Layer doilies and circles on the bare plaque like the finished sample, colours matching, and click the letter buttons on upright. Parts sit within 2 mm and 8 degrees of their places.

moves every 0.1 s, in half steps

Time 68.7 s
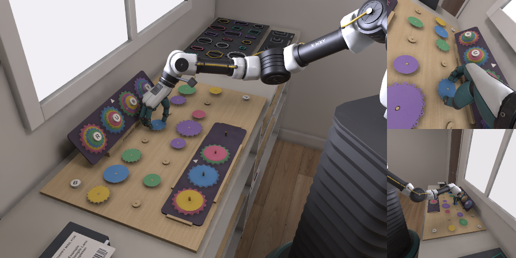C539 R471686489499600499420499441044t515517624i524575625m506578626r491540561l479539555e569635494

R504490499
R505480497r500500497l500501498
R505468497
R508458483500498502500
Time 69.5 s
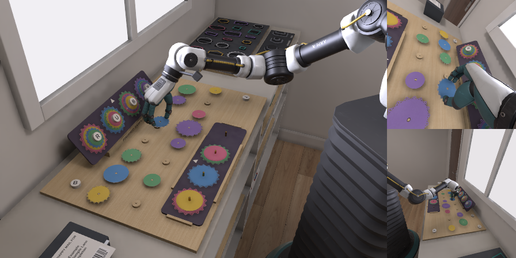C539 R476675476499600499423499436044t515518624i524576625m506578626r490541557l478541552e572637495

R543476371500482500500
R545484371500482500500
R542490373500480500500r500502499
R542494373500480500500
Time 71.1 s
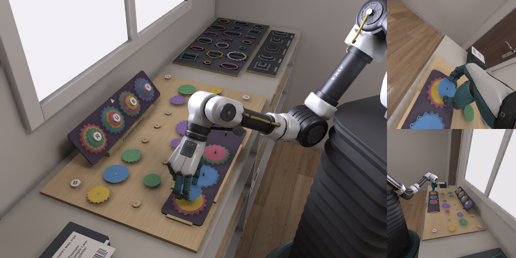C539 R499677402499600499452499412044t515518624i524576625m506578626r490543556l478542551e582653440

hold
R502506498
R500514498
R500518500
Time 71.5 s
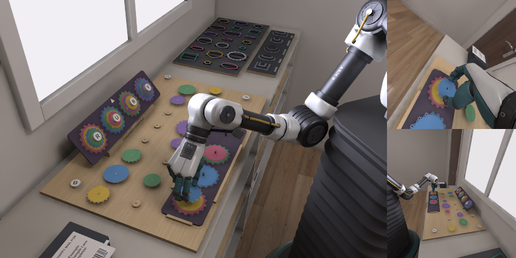C539 R499679402499600499452499412044t515518624i524576625m506578626r490543556l478542551e583653440

R500516500
R502514500
R502514498
R504516499
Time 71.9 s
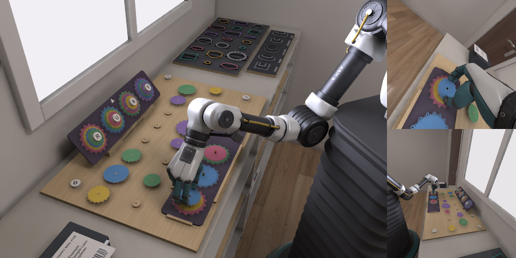C539 R499682402499600499452499412044t515518624i524576625m506578626r490543556l478542551e583654441

R502516498
R502512498
R502506500
R504502501
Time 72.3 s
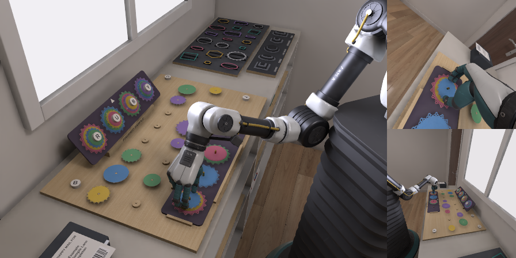C539 R499685402499600499452499412044t515518624i524576625m506578626r490543556l478542551e584654441

hold
R502498498
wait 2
Rt500506500m500495499r500500501
Rt500501500i500503500m500500499r500498503l500500502
Rt500494500i500508500m500505499r500497506l501497505
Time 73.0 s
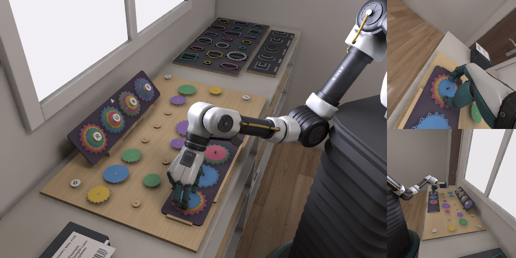C539 R499685402499600499452499412044t515517624i524576625m506578626r490542557l478542551e584654441

Rt500491500i500509500m500507500r500498508l501497507
Rt500490500i500508500
Ri500503500l500500504
Rt500499500r500500502l500500502
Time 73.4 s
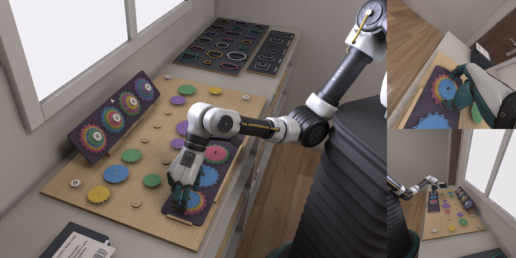C539 R499686402499600499452499412062t515508624i524585625m506584625r490540565l479539559e584654441

hold
R502492500
R502486500
R502476498
R502466498
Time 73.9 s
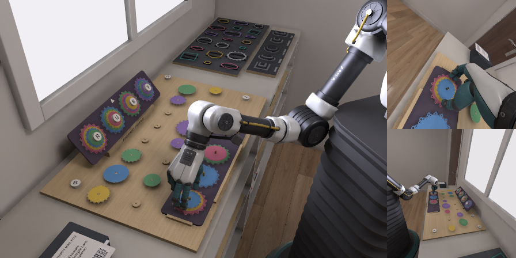C539 R499684402499600499452499412061t515509624i524585625m506584626r490540566l479539560e584654441

R491458505
R473456520
R448466539
R430482553
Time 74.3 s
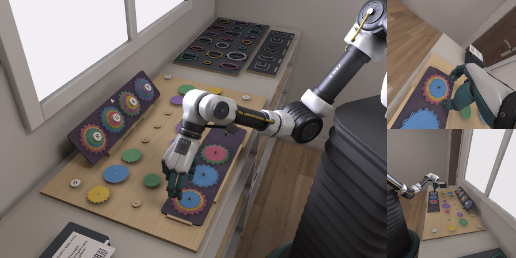C539 R496677404499600499452499412061t515509624i524585625m506584626r490540566l479539560e578651443

R417496561
R412506562
R423512558
R439514546
